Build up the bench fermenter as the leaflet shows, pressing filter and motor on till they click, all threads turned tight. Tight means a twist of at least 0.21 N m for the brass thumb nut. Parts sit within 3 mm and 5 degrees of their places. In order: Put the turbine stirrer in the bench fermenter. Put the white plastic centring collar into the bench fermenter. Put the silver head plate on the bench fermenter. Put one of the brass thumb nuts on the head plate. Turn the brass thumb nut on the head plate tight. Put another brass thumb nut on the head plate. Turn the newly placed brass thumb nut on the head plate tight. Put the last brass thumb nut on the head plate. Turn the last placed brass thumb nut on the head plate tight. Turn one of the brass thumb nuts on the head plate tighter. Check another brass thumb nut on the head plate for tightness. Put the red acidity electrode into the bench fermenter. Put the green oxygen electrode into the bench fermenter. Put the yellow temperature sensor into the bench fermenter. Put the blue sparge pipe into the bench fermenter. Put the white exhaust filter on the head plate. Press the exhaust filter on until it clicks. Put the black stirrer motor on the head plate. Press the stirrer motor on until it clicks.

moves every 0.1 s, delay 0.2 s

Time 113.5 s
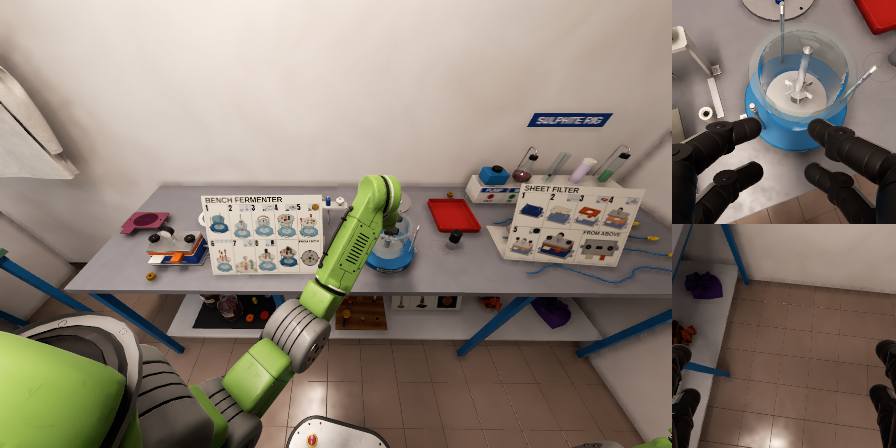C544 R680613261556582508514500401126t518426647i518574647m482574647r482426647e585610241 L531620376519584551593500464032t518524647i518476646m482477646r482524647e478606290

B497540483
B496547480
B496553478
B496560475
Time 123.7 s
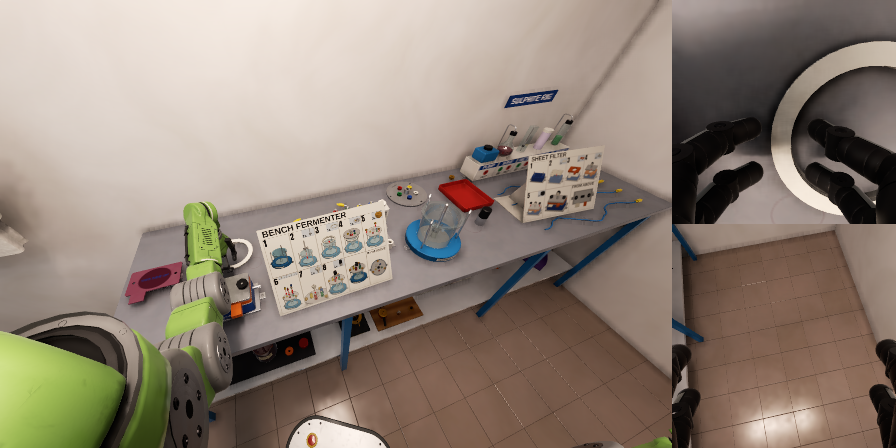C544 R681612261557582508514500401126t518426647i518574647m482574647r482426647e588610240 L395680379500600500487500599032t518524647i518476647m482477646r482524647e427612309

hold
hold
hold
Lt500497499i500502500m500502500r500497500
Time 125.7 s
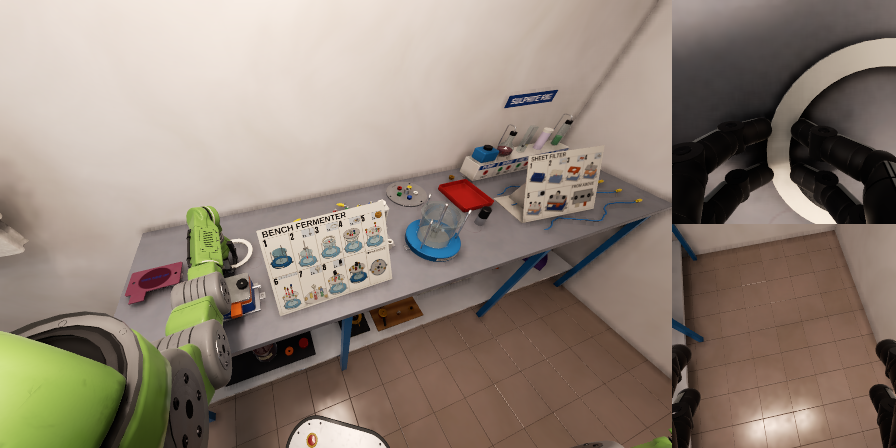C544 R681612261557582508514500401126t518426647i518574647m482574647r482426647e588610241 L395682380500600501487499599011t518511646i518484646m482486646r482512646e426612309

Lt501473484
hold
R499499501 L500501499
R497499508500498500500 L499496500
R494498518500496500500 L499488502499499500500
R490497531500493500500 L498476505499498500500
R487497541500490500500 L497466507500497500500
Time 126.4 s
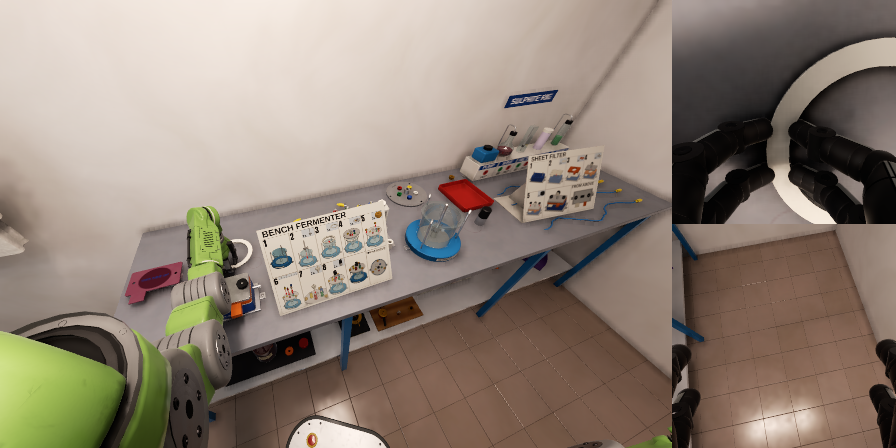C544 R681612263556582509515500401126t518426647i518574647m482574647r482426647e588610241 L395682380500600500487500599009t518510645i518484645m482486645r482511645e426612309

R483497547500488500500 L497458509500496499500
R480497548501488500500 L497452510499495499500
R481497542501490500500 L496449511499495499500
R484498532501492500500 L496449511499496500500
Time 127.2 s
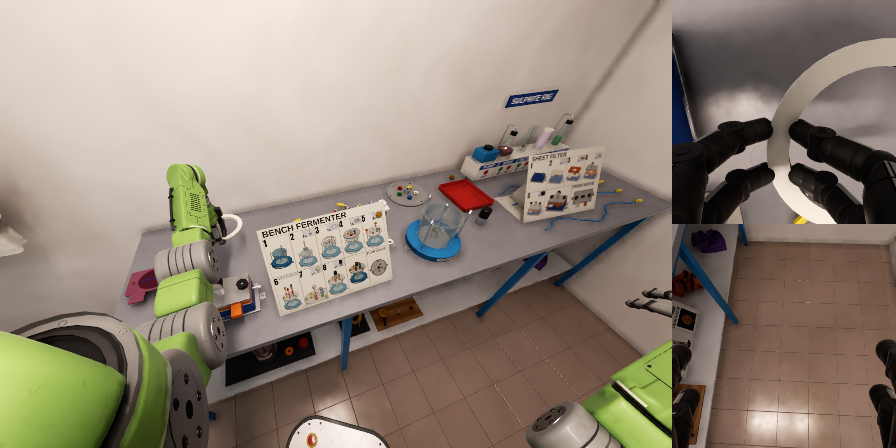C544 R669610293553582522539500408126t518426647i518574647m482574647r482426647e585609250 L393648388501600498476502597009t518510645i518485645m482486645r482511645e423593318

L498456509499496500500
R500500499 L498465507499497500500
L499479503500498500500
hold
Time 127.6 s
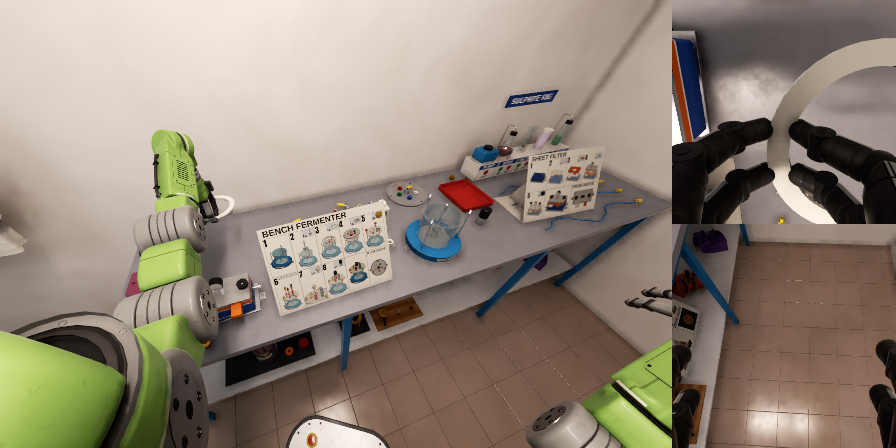C544 R669610294553582523539500408126t518426647i518574647m482574647r482426647e585609250 L391628393502600497470504595009t518510645i518485645m482486645r482511645e421575324

hold
hold
L501499498
hold
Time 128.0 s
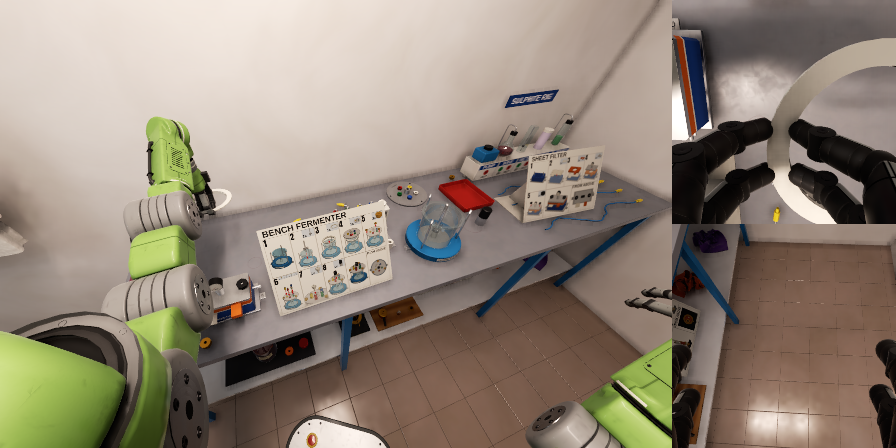C544 R669610294553582523539500408126t518426647i518574647m482574647r482426647e585609250 L391623394502600496468504595009t518510645i518485645m482486645r482511645e420569325

hold
R501500498
hold
R500500498
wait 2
B501498499
Lr499462474 B504493495
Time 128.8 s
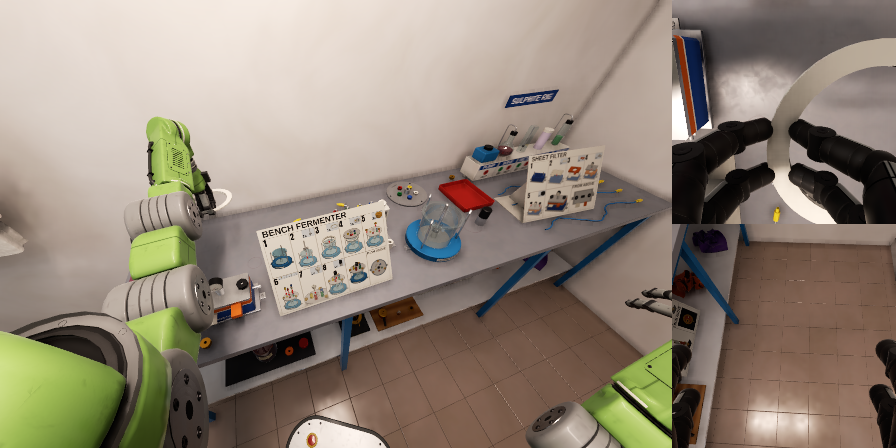C544 R669610293553582523539500408126t518426647i518574647m482574647r482426647e585609250 L391623394502600496468504595009t518510645i518485645m482486645r482511645e420570325

B508485489
B512476482
B516468476
B519461471
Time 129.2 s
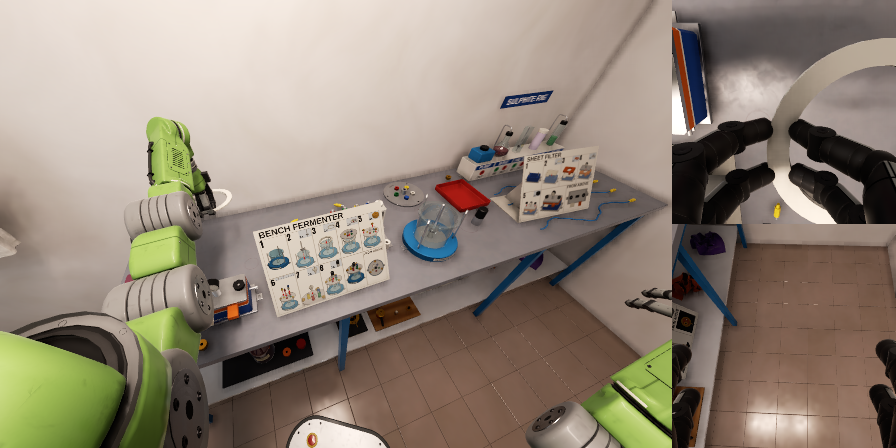C544 R670609294553581523539500408126t518426647i518574647m482574647r482426647e589609250 L392623394503600497468504595009t518510645i518485645m482486645r482511645e425570327

B522454466
B525448462
B527444459
B528440456
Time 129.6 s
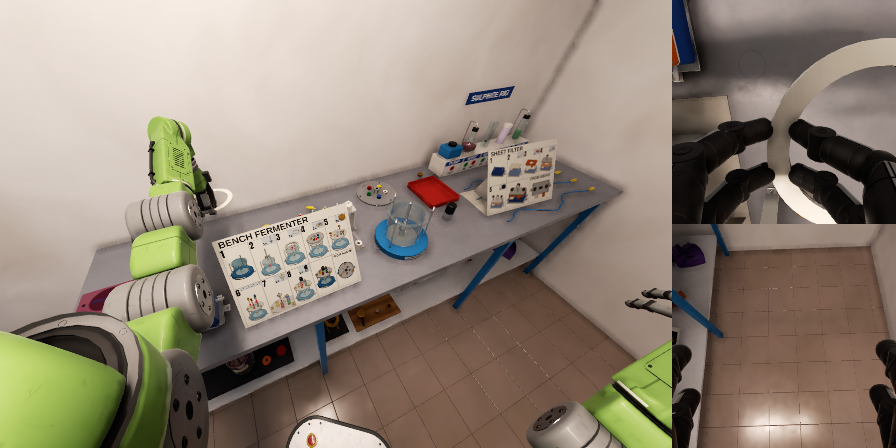C544 R669610293553582522539500408126t518426647i518574647m482574647r482426647e589609249 L392623394502600496468504595009t518510645i518485645m482486645r482511645e426569327

B529438453
B531436452
B531435452
B530435453
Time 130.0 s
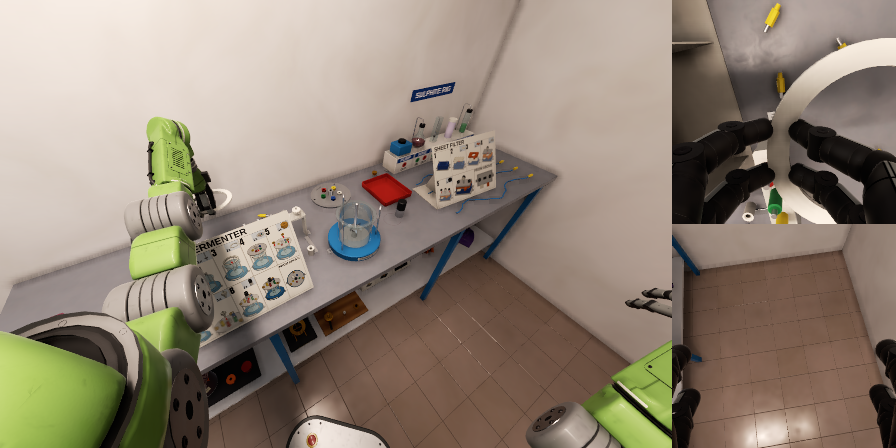C544 R669610293553582523539500408126t518426647i518574647m482574647r482426647e585609249 L391623394502600496468504595009t518510645i518485645m482486645r482511645e421569325

B529438454
B528441456
B526445459
B524450463
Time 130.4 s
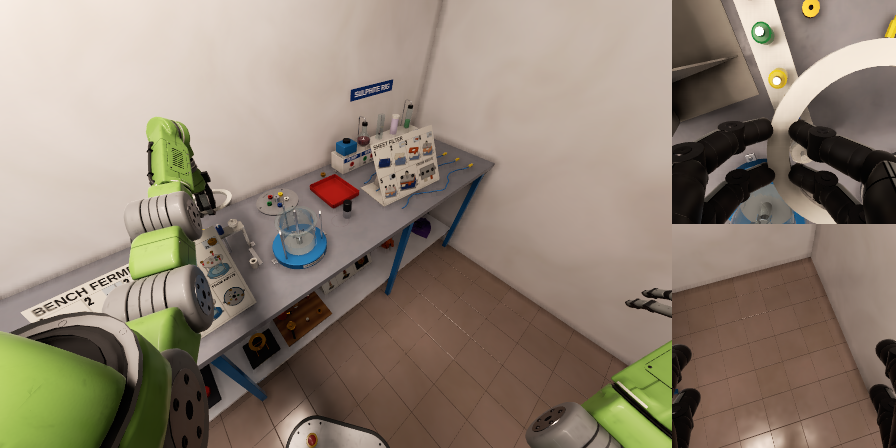C545 R668611293553582523539500408126t518426647i518574647m482574647r482426647e587609248 L391623393502600496468504595009t518510645i518485645m482486645r482511645e424569327

B522456467
B519463472
B515471478
B511478483
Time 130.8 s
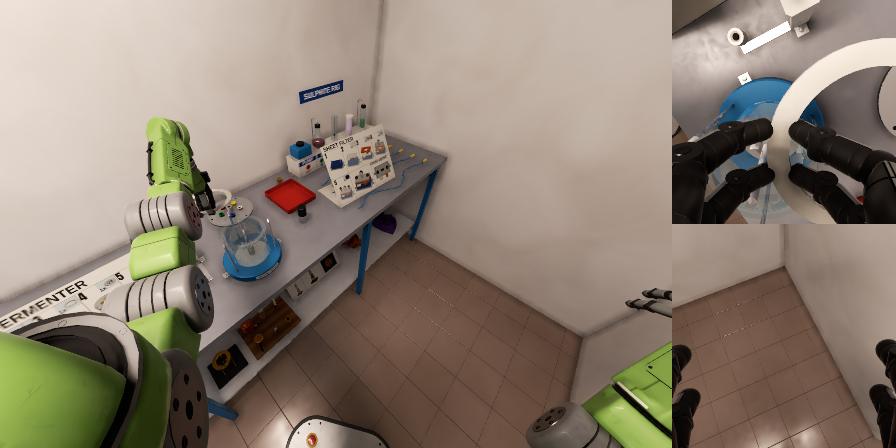C544 R668611293553582523539500408126t518426647i518574647m482574647r482426647e584609249 L391623394502600496468504595009t518510645i518485645m482486645r482511645e419570325

B507486490
B503494496
hold
hold
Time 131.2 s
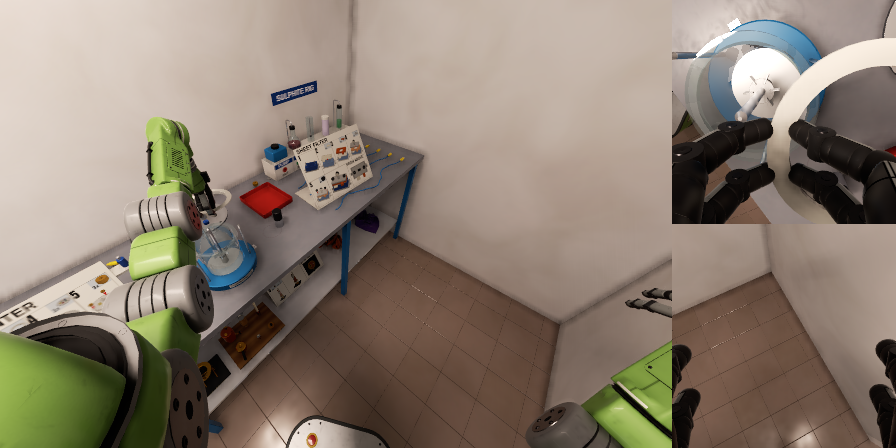C544 R668611293552582523539500408126t518426647i518574647m482574647r482426647e583609249 L390623393502600496468504595009t518510645i518485645m482486645r482511645e419570325

hold
hold
hold
hold
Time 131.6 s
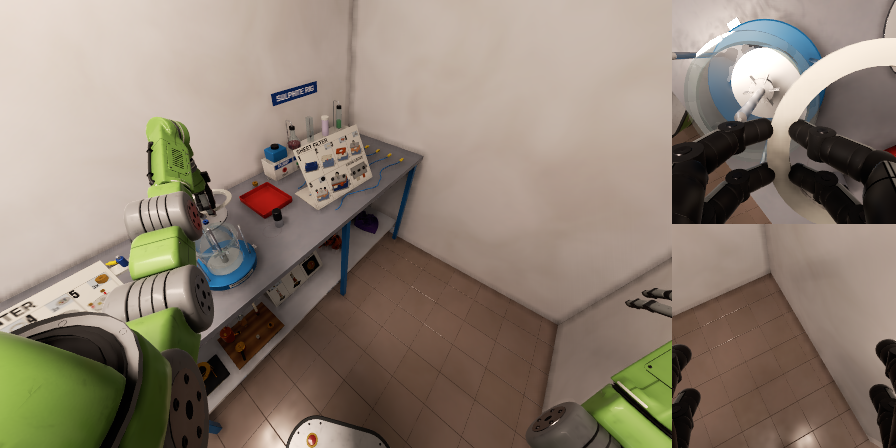C544 R669610293553582523539500408126t518426647i518574647m482574647r482426647e585609250 L391623394502600496468504595009t518510645i518485645m482486645r482511645e421570326

hold
hold
hold
hold
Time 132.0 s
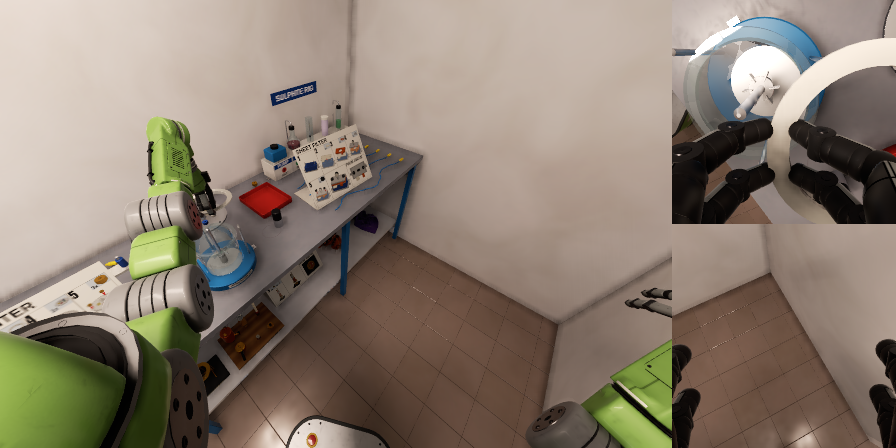C544 R669610293553582523539500408126t518426647i518574647m482574647r482426647e584609250 L391623394502600496468504595009t518510645i518485645m482486645r482511645e420570325

hold
hold
hold
Li499540474m499540473r499462475
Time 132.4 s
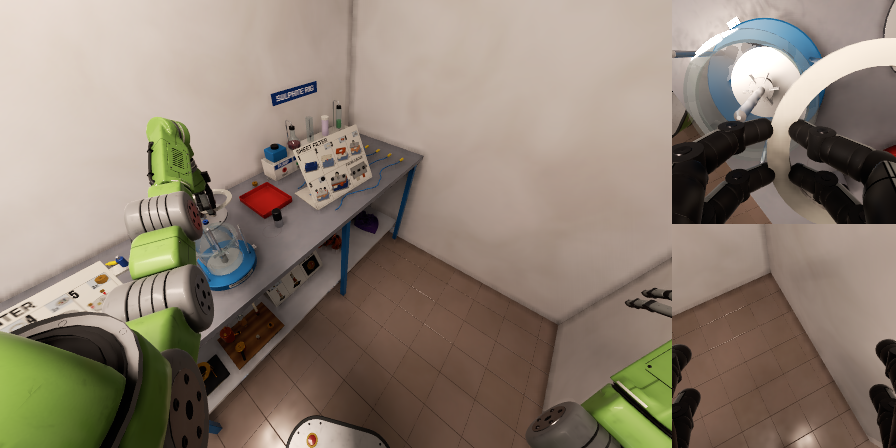C544 R669610293553582523539500408126t518426647i518574647m482574647r482426647e585609250 L391623394502600496468504595009t518510645i518485645m482486645r482511645e420570325

hold
L501498495
L503497490500499500500
L505496482500497500500
L508495472499495500500
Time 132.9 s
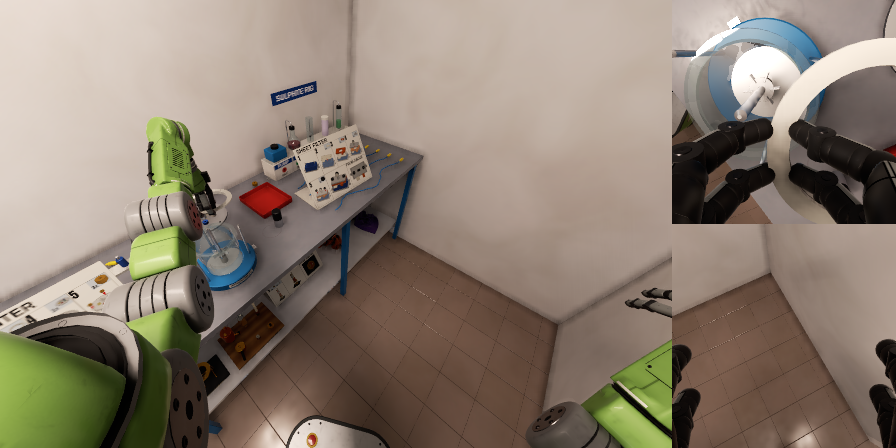C544 R669610293553582523539500408126t518426647i518574647m482574647r482426647e585609250 L391623393502600496468504595009t518510645i518485645m482486645r482512645e421571324

L511495463499494500500
L514495456498493500500i499540474m499540473r499462474
L514500455498493499500i499540474m499540473r499461474
L512510463498494499500i499540474m499540473r499461474
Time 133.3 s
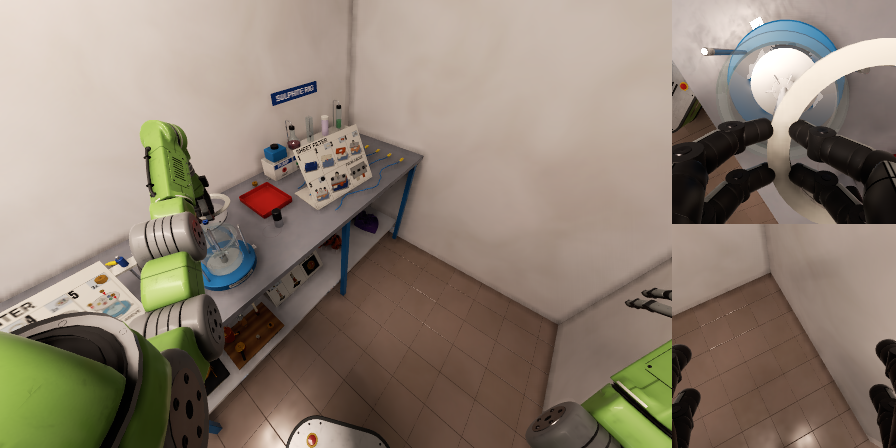C544 R669610293553582522539500408126t518426647i518574647m482574647r482426647e585609249 L394621383502600497462504592009t518510645i518485645m482487645r482512645e423577316

L508518476498496499500i499540474m499540473r499462474
L504522489t501473484i499540474m499540473r499462474
L501519497i499540474m499540473r499462474
L500510499i499540474m499540473r499462474
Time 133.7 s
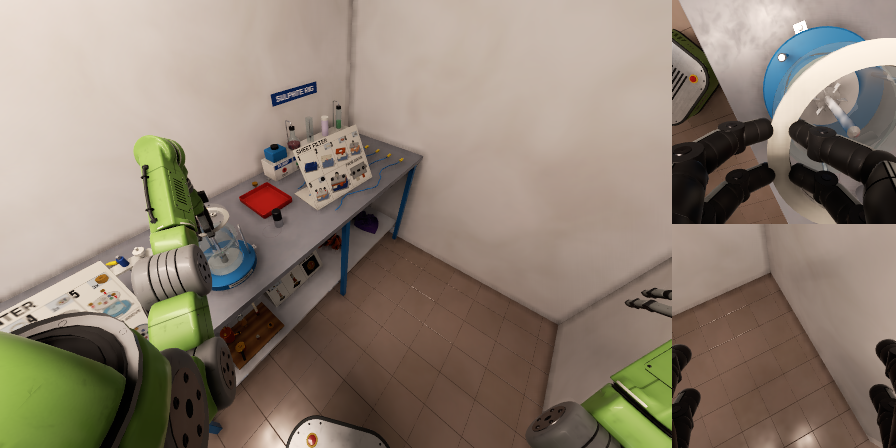C544 R669610294553582523539500408126t518426647i518574647m482574647r482426647e584609250 L399626368503600496454505589009t518510645i518485645m482487645r482512645e428586304

L499502499499500500500i499540474m499540473r499461474
L500499498i499540474m499540473r499461474
Li499540474m499540473r499462474
Li499540474m499540473r499462474
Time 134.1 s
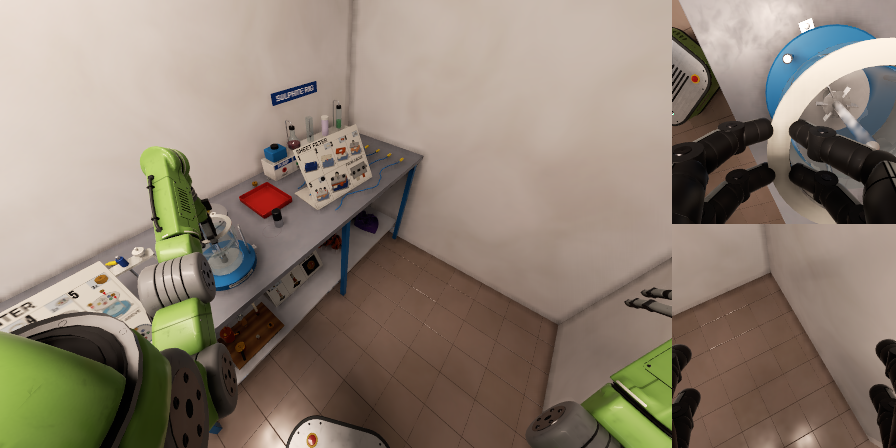C544 R669610293553582522539500408126t518426647i518574647m482574647r482426647e585609250 L399630368503600494454507589009t518510645i518485645m482487645r482512645e428588303

L500500499i499540474m499540473r499462474
L501507499i499540474m499540473r499461474e501504499
L501516499i499540474m499540473r499461474e502508497
L501521499i499540474m499540473r499462474e502510497
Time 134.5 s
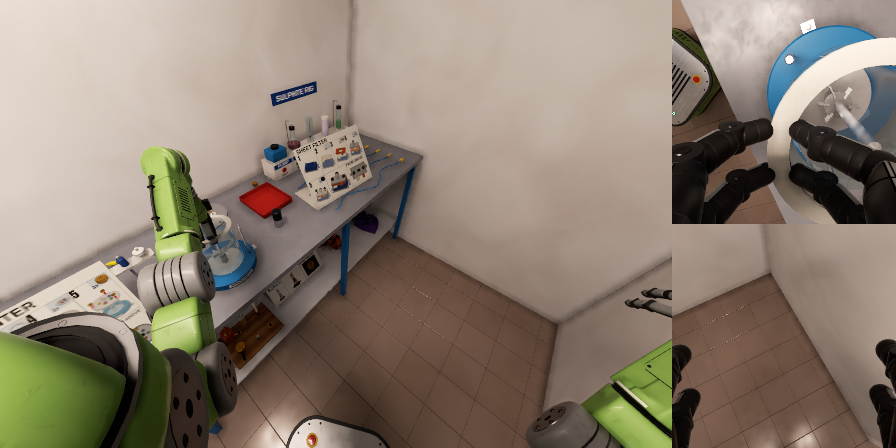C544 R669610294553582523539500408126t518426647i518574647m482574647r482426647e584609250 L399630368503600494454507589009t518510645i518485645m482487645r482512645e428588304

L500520500501500501500i499540474m499540473r499462474
L498512503i499540474m499540473r499462474
L497505504i499540474m499540473r499461474
L498503503503500501500i499540474m499540473r499461474
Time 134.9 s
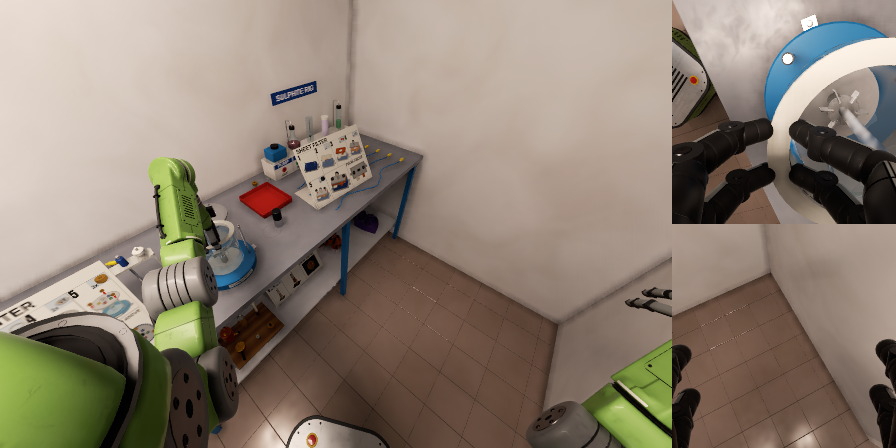C544 R669610293553582523539500408126t518426647i518574647m482574647r482426647e585608250 L400638368503600494454506589009t518510645i518485645m482487645r482512645e429592303

L500505500505500502500i499540474m499540473r499462475
L500507499506500503500i499541474m499541473r499462475
L501507498505500503500i499540474m499540473r499462475
L501505498504500502500i499540474m499540473r499462475
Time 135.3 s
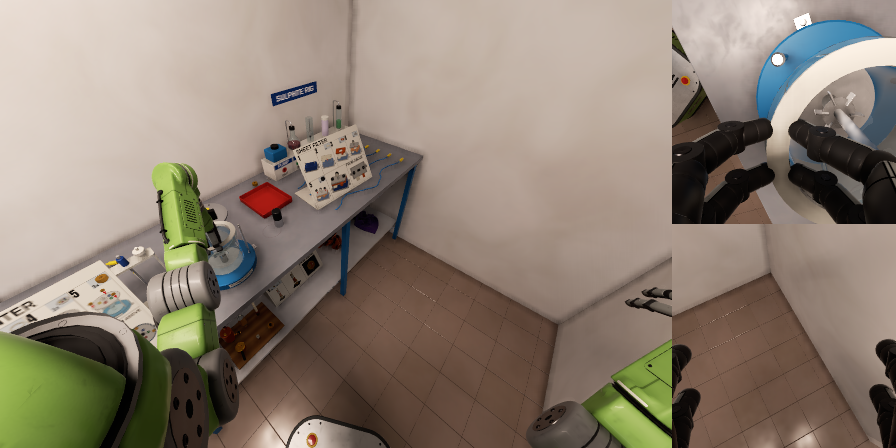C544 R669610294553582523539500408126t518426647i518574647m482574647r482426647e584609251 L399641370501600498454502589009t518510645i518485645m482486645r482511645e430596302

L501502497i499540474m499540473r499462474
Li499540474m499540473r499461474
Li499540475m499539474r499461474
Li499539475m499539474r499461474
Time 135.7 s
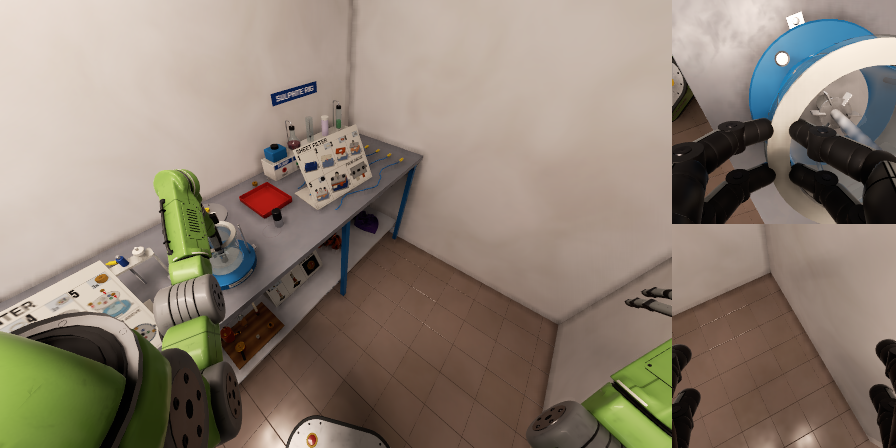C544 R669610294553582523539500408126t518426647i518574647m482574647r482426647e585609250 L399642369498600503454497589009t518511645i518485645m482487645r482512645e431599299

Li499539475m499539474r499461474
L500503499t501477488i499533482m499533481r499467481
Lt500491496i499514494m499514494r499486494
Lt500501500i500500501m500500501r500500501
Lt500501500i500499500m500499500r500501500
Lt500501499i500499500m500498500r500501499
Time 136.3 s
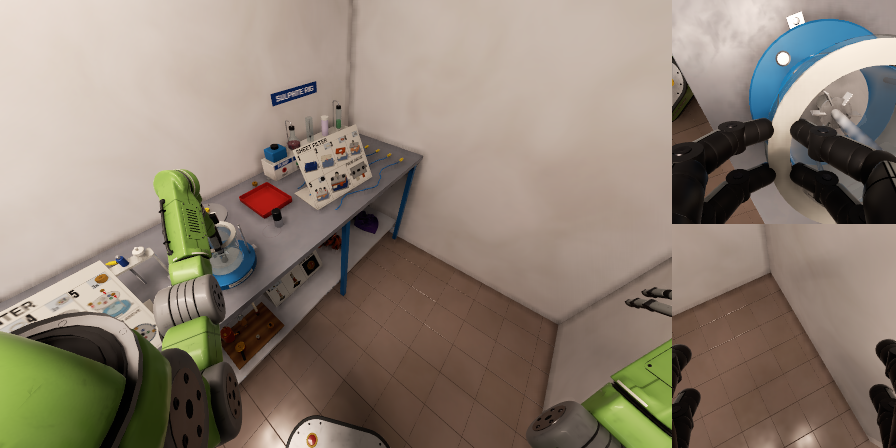C544 R669610294553582523539500408126t518426647i518574647m482574647r482426647e584609250 L399642369498600503454496589013t518513646i518484645m482486645r482514647e431599299

Lt500501499i500499499m500498500r500501499
Lt500506500i500495500m500494501r500505500
L500502498t500513501i500488501m500487502r500512500
Lt500511501m500487502
Li500494501m500493501r500507500
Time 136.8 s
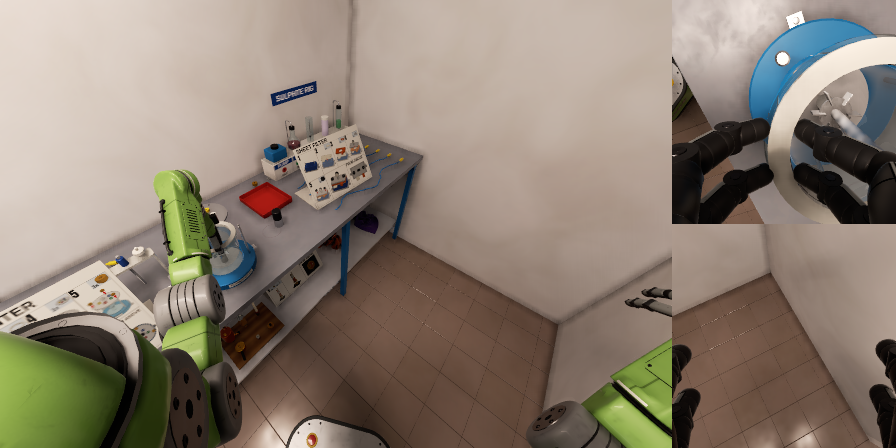C544 R669610294553582523539500408126t518426647i518574647m482574647r482426647e585609250 L399642369498600503454497589017t518515645i518482645m482484645r482516646e431599299

Li500500501
Lm500501500
L500498499
L500491499i500501500
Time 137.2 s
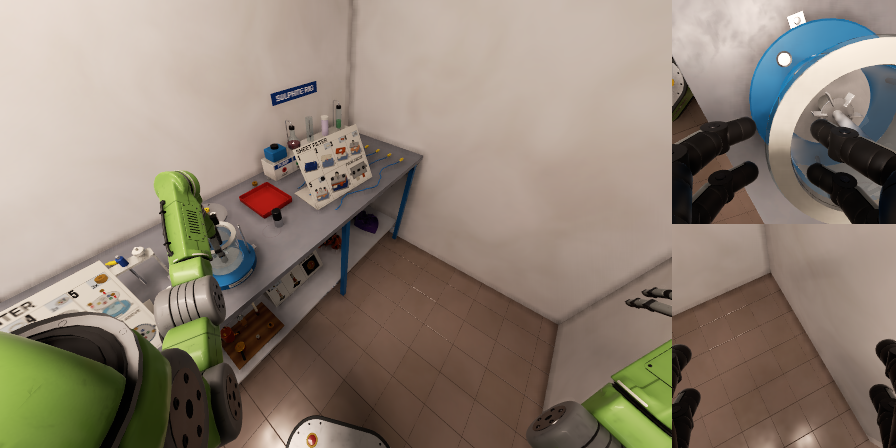C544 R669610294553582523539500408126t518426647i518574647m482574647r482426647e585608250 L399643369498600503454497589037t518526646i518473647m482473646r482526646e431600299

L500480499
L500465499
L500454499
L500453499
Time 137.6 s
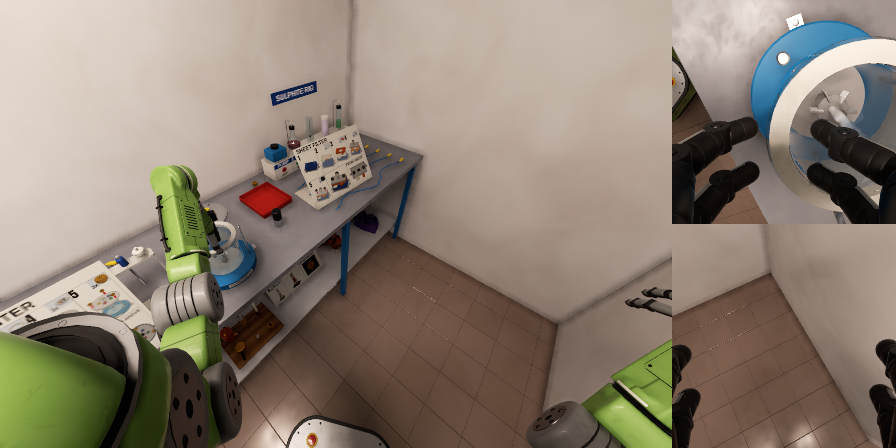C544 R669610294553582523539500408126t518426647i518574647m482574647r482426647e585608250 L399637368498600503454497589036t518526646i518474647m482474646r482526646e431597299

L500460498
L500475498
hold
hold
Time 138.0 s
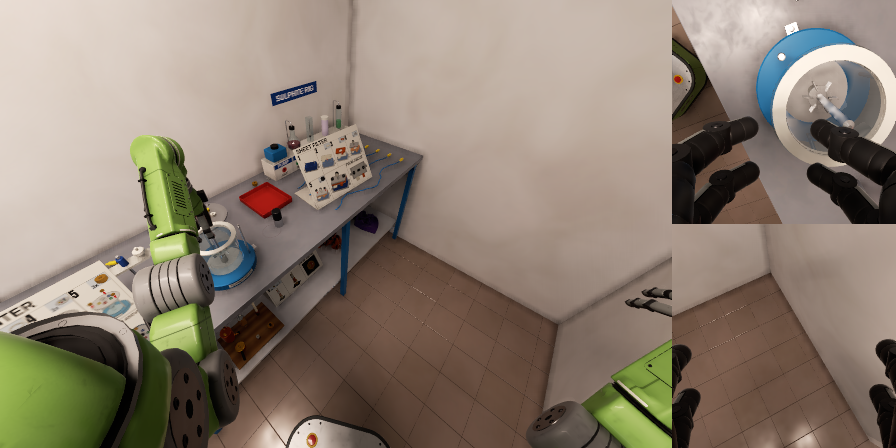C544 R669610294553582523539500408126t518426647i518574647m482574647r482426647e585609250 L399619369498600503454496589036t518526646i518474647m482474646r482526646e430585300

hold
hold
L500499499
L500498499t500505500i500495500m500495500r500506500
L500496499t500511500i500489500m500489500r500511500
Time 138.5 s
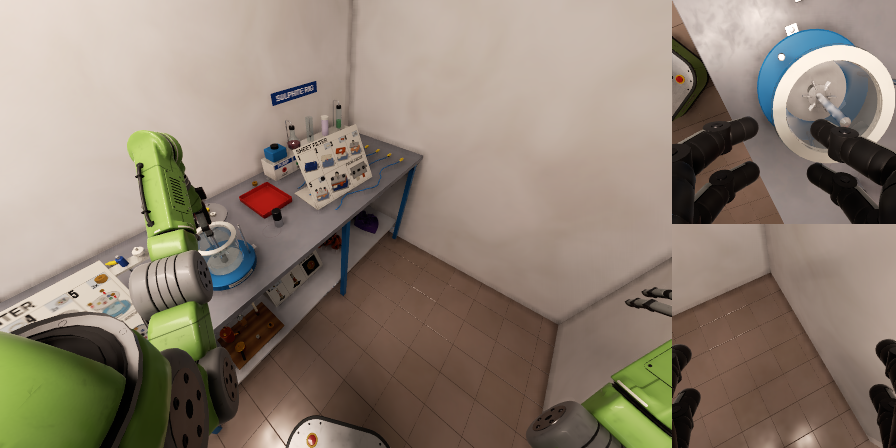C544 R669610294553582523539500408126t518426647i518574647m482574647r482426647e585608250 L399618368498600503454497589036t518526646i518474647m482474646r482526646e430582301

L500495499500500499500t500516500i500484500m500484500r500516500
L500496499t500518500i500482500m500482500r500518500
Lt500518500i500481500m500481500r500519500
Lt500518500i500481499m500481500r500519500
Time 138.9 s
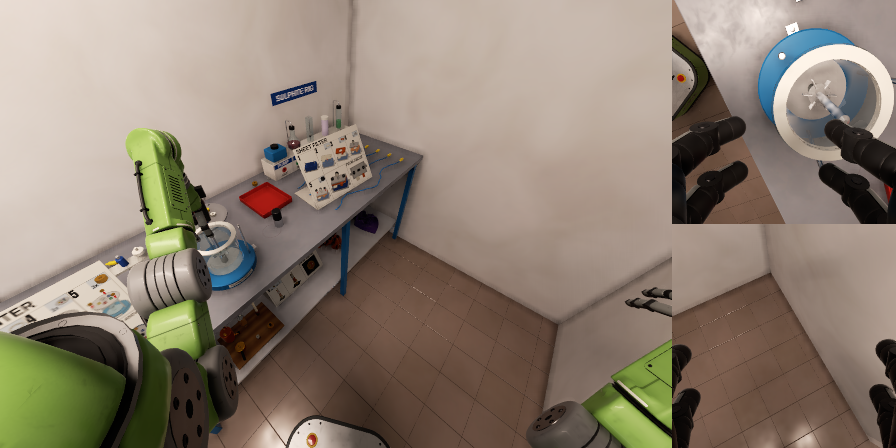C544 R669610294553582523539500408126t518426647i518574647m482574647r482426647e585608250 L399617369499600503454497589067t518542647i518459647m482459647r482541646e430581301

Lt500517500i500481499m500481500r500519500
Lt500518500i500482500m500482500r500518500
Lt500511500 B504502498
Lt500506500i500494500 B510505495
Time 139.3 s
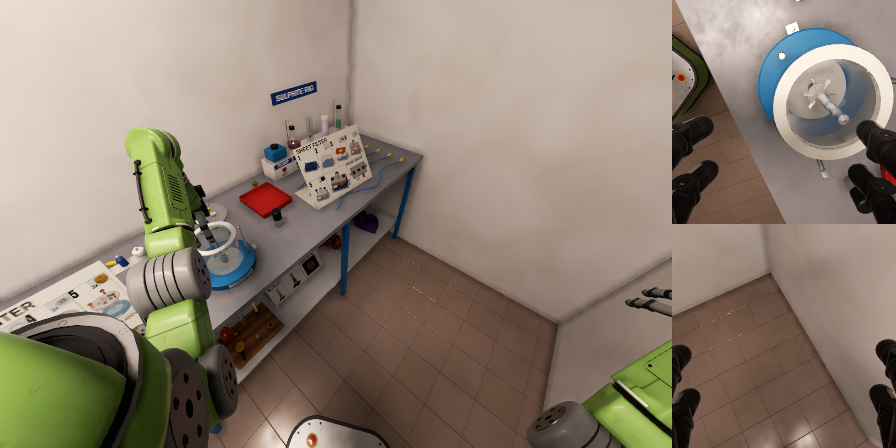C544 R669610294553582523539500408126t518426647i518574647m482574647r482426647e585608250 L399617369499600503454497589107t518562647i518439647m482439647r482561647e430581301

Lm500498500 B519509491
L499502503500500500500 B527512488
B535516485
B541519482
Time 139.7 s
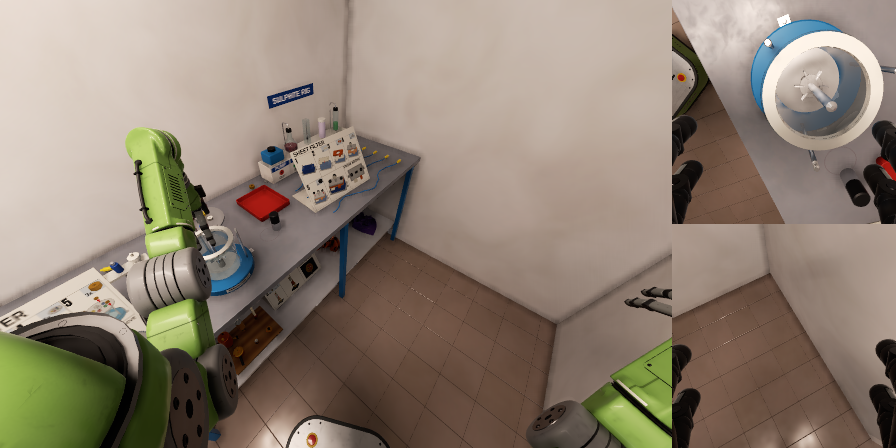C544 R669610294553582523539500408126t518426647i518574647m482574647r482426647e585609251 L399616369499600503454497589125t518571647i518430647m482429647r482570647e429581301

B546522479
B551523477
B554525476
B556525475
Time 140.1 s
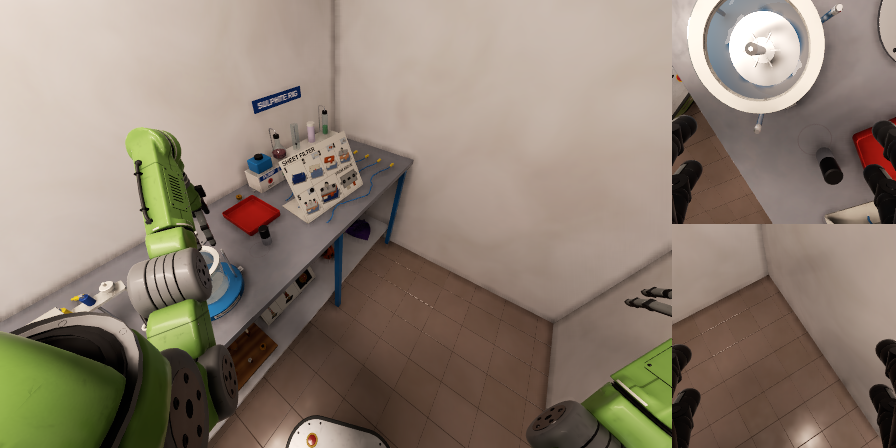C544 R669610294553582523539500408126t518426647i518574647m482574647r482426647e585608250 L400617369499600503454497589125t518571647i518430647m482429647r482570647e430581301

L500499499 B557526474
B556525474
B555525475
B552524477
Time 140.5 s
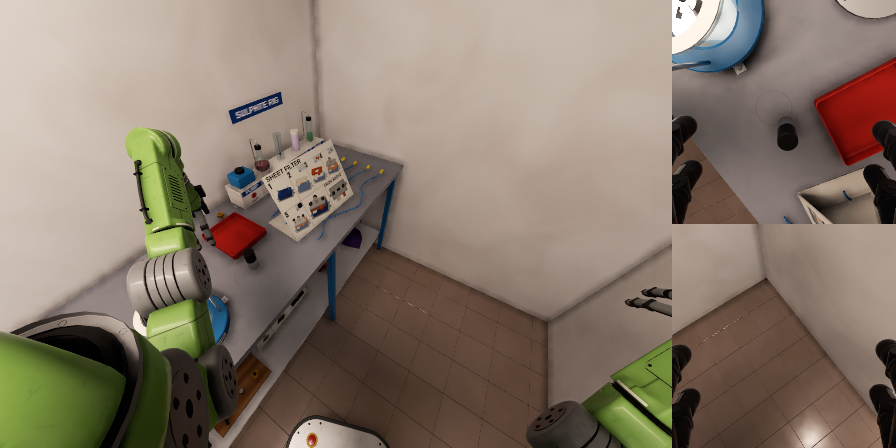C544 R669610294553582523539500408126t518426647i518574647m482574647r482426647e585608248 L400617369499600503454497589125t518571647i518430647m482429647r482570647e430581297

B547522479
B542519480
B536516483
B529514487
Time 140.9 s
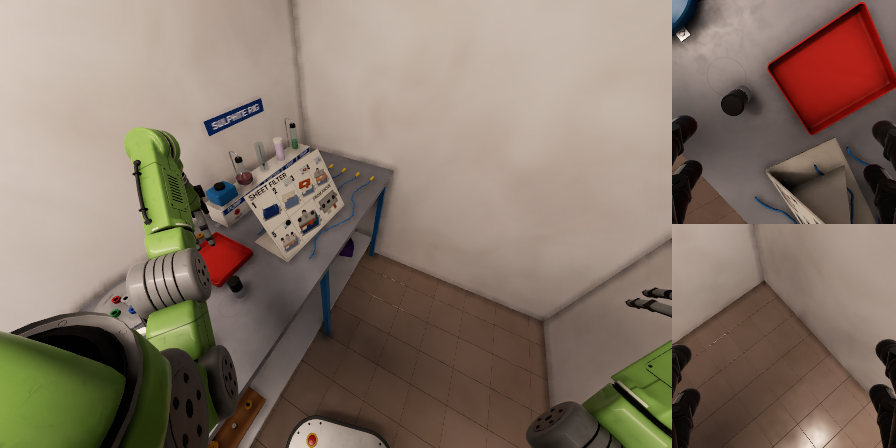C545 R669610293553582522539500408126t518426647i518574647m482574647r482426647e585608247 L400617368499600503454497589125t518571647i518430647m482429647r482570647e430581297

B521510491
B513506494
hold
hold
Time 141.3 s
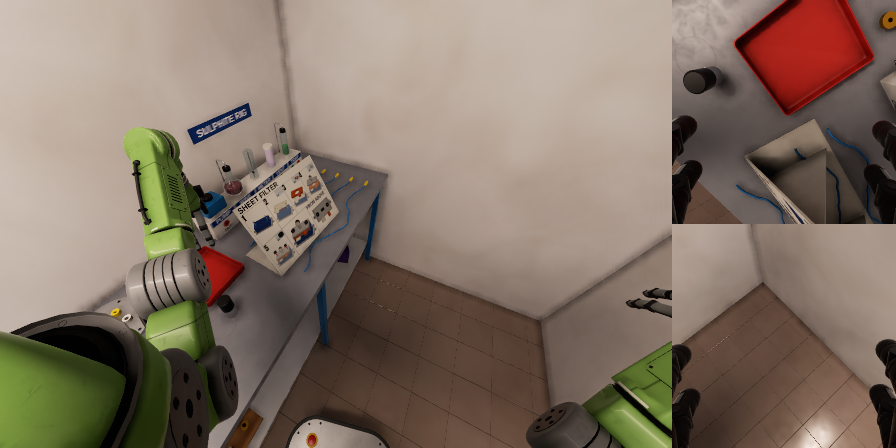C545 R669610293553582522539500408126t518426647i518574647m482574647r482426647e585608248 L399617368499600503454497589125t518571647i518430647m482429647r482570647e430581299

L500498496
L492503496500502500500
L482510496500503500500
L468518493499505500500
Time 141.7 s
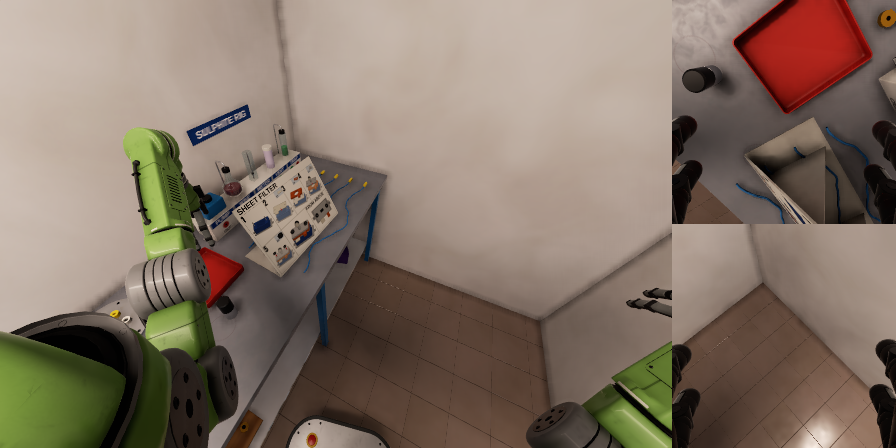C544 R669610293553582523539500408126t518426647i518574647m482574647r482426647e584609250 L399617368499600503454497589125t518571647i518430647m482429647r482570647e430581301

L457523488499508501500
L450526481500509501500
L447527476500510501500
L447527473500510500500
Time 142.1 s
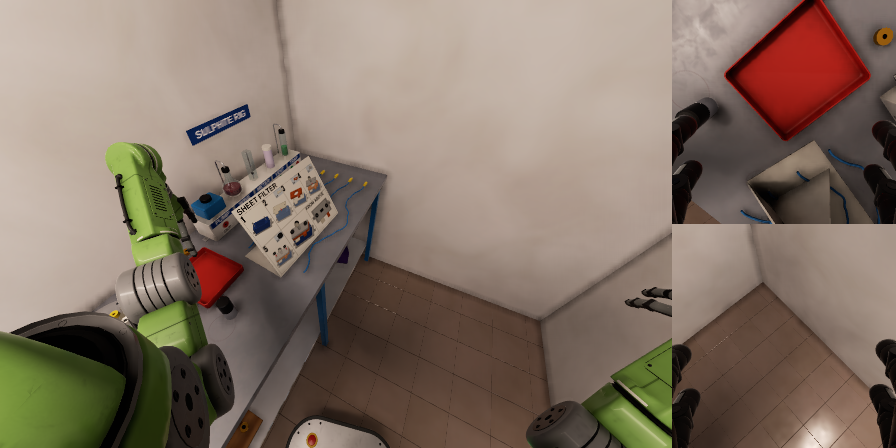C544 R669610293553582522539500408126t518426647i518574647m482574647r482426647e585608249 L382627363499600502464498593125t518571647i518430647m482429647r482570647e422586299

L448527472500510501500
L450528470500510501500
L451528468500510501500
L452527466500509501500
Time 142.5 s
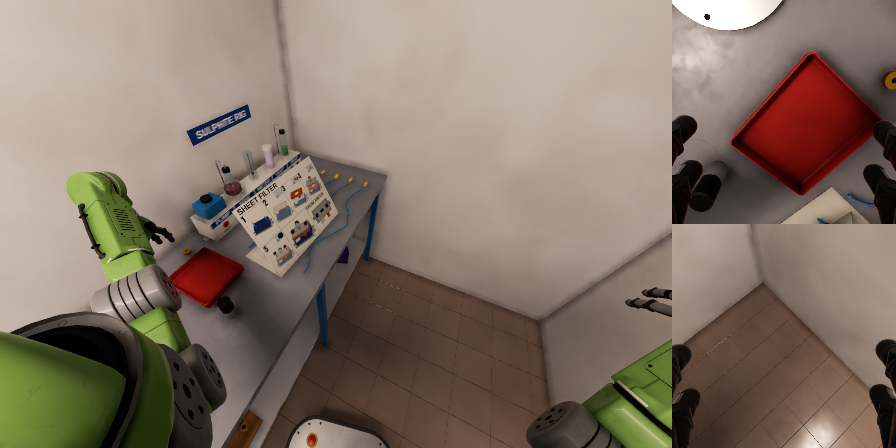C544 R669610294553582523539500408126t518426647i518574647m482574647r482426647e585608250 L360639352500600501479499598125t518571647i518430647m482429647r482570647e411590296

L453526463500509501500
L455526460500509501500
L458526459500510501500
L463524461500509501500
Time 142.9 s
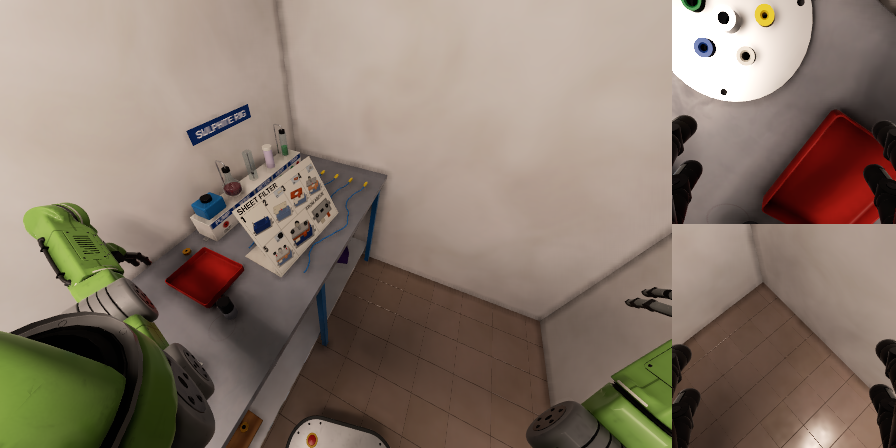C544 R669610294553582523539500408126t518426647i518574647m482574647r482426647e585608250 L340650337500600500492500600125t518571647i518430647m482429647r482570647e401593290

L468521464500507501500
Re500499500 L475517471500506501500e486507489
Re500498500 L482512478500505501500e490507491
L491505487
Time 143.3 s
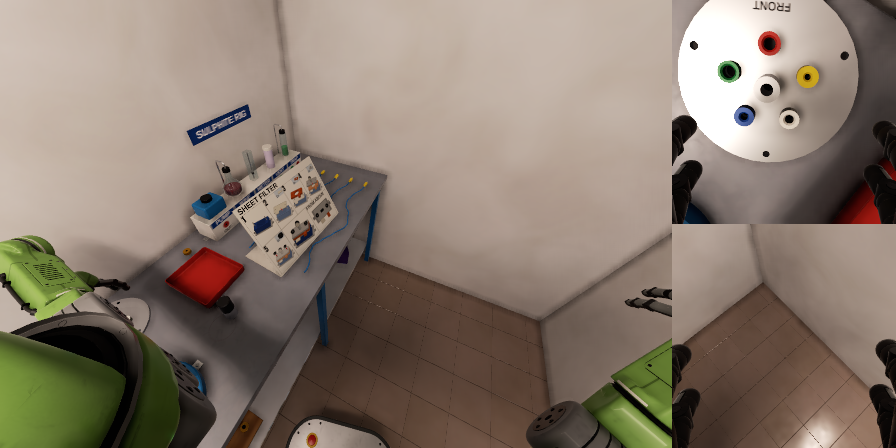C544 R669610294553582523539500408126t518426647i518574647m482574647r482426647e585608250 L328659323500600500502500600125t518571647i518430647m482429647r482570647e395594285

hold
L501499499
hold
L501501499
